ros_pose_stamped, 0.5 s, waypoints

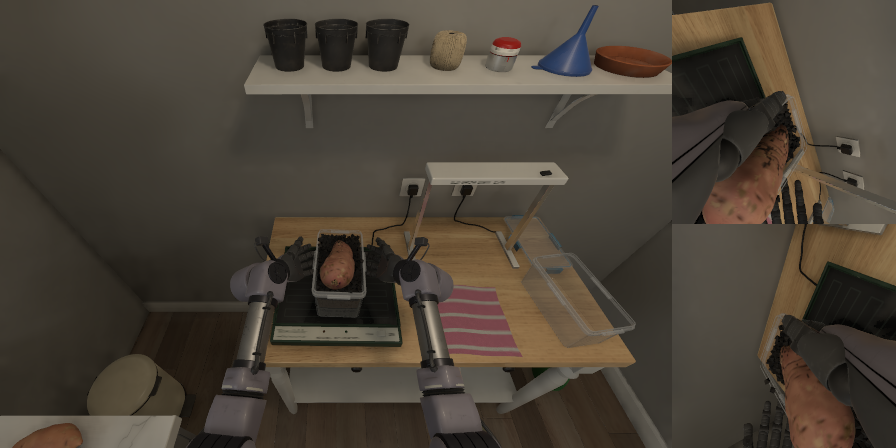R 740 -53 1052, 37 93 5, 61 -19 -77, 31, tips 56 104 74, 30 143 97, 5 157 98, -20 145 97, -44 122 85. L 742 33 1054, 40 -92 3, -60 -23 77, 29, tips 55 -104 75, 30 -143 97, 5 -153 102, -20 -143 99, -44 -121 86. Base. Head 0 46. Camera 239 0 1670, 69 0 -72, 0 -100 0
right_pose: {position: {x: 0.7401, y: -0.0534, z: 1.0522}, orientation: {x: -0.679, y: -0.107, z: -0.369, w: 0.626}}
right_gripper: {position: 0.0312}
right_thumb: {thumb_x: 0.0556, thumb_y: 0.1038, thumb_z: 0.0741}
right_index: {index_x: 0.0303, index_y: 0.1433, index_z: 0.0970}
right_middle: {middle_x: 0.0050, middle_y: 0.1566, middle_z: 0.0981}
right_ring: {ring_x: -0.0201, ring_y: 0.1447, ring_z: 0.0973}
right_little: {little_x: -0.0443, little_y: 0.1220, little_z: 0.0855}
left_pose: {position: {x: 0.7424, y: 0.0334, z: 1.0539}, orientation: {x: 0.689, y: -0.099, z: 0.378, w: 0.611}}
left_gripper: {position: 0.0293}
left_thumb: {thumb_x: 0.0554, thumb_y: -0.1039, thumb_z: 0.0746}
left_index: {index_x: 0.0303, index_y: -0.1432, index_z: 0.0973}
left_middle: {middle_x: 0.0050, middle_y: -0.1533, middle_z: 0.1023}
left_ring: {ring_x: -0.0200, ring_y: -0.1434, ring_z: 0.0988}
left_little: {little_x: -0.0441, little_y: -0.1214, little_z: 0.0864}
base: {forward: 0.0000, left: 0.0000, turn_left: 0.000}
head: {pan: 0.001, tilt: 0.803}

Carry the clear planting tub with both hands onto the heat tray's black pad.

right_pose: {position: {x: 0.7565, y: -0.0291, z: 1.0447}, orientation: {x: -0.636, y: -0.109, z: -0.364, w: 0.671}}
right_gripper: {position: 0.0159}
right_thumb: {thumb_x: 0.0562, thumb_y: 0.1035, thumb_z: 0.0741}
right_index: {index_x: 0.0299, index_y: 0.1431, index_z: 0.0973}
right_middle: {middle_x: 0.0040, middle_y: 0.1256, middle_z: 0.1240}
right_ring: {ring_x: -0.0171, ring_y: 0.1239, ring_z: 0.1151}
right_little: {little_x: -0.0422, little_y: 0.1188, little_z: 0.0886}
left_pose: {position: {x: 0.7600, y: 0.0122, z: 1.0454}, orientation: {x: 0.647, y: -0.094, z: 0.378, w: 0.655}}
left_gripper: {position: 0.0144}
left_thumb: {thumb_x: 0.0562, thumb_y: -0.1039, thumb_z: 0.0745}
left_index: {index_x: 0.0299, index_y: -0.1431, index_z: 0.0971}
left_middle: {middle_x: 0.0050, middle_y: -0.1293, middle_z: 0.1222}
left_ring: {ring_x: -0.0180, ring_y: -0.1293, ring_z: 0.1116}
left_little: {little_x: -0.0421, little_y: -0.1169, little_z: 0.0889}
base: {forward: -0.0002, left: -0.0001, turn_left: 0.000}
